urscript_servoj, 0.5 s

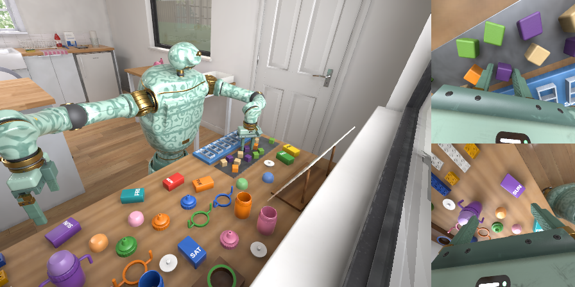R joints 147 78 -113 50 -148 138 -145, 417 -709 983, 1 1 -100, -87 49 0, 110. L joints 94 29 -78 102 122 -121 73, 523 108 827, 0 0 -100, -64 -77 0, 40. Torso joints 179. Base. Camera 991 -730 1411, -54 66 -51, 76 65 4
servoj([2.5666, 1.3698, -1.9653, 0.8644, -2.5796, 2.4102, -2.5272]) # right
rq_move(0) # right
servoj([1.6455, 0.5106, -1.3644, 1.7808, 2.1282, -2.1092, 1.2728]) # left
rq_move(162) # left
set_torso([0.179])
set_base([0.000, 0.000, 0.0000])

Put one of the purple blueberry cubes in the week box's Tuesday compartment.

servoj([1.6499, 0.5097, -1.3650, 1.7785, 2.1335, -2.1110, 1.2731]) # left
rq_move(204) # left
set_base([0.000, 0.000, 0.0001])
